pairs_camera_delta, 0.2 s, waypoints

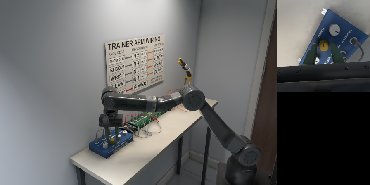R -131 225 1086, 1 94 34, -100 -1 5, 34. Base. Camera 1463, -1 -94 -34

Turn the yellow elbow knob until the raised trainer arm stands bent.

position x=+0 y=+9 z=+4 | base forward=-1 left=+0 turn_left=+0.0
